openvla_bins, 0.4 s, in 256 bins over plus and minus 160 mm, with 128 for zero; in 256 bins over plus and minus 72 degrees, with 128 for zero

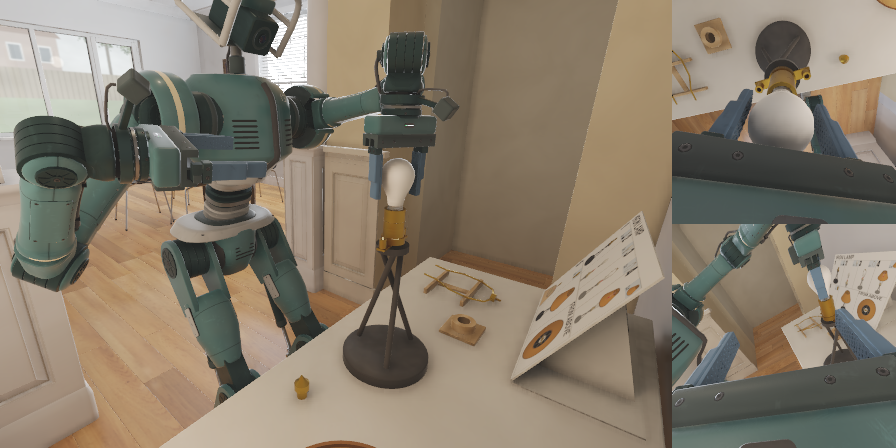R -139 -99 496, 80 -11 59, 57 45 -68, 110. L 102 -58 589, -2 95 32, -91 12 -40, 68. Base. Camera 473, 2 -95 -31

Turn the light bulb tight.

128 128 128 128 128 128 255 128 128 128 130 51 102 159 128 128 128
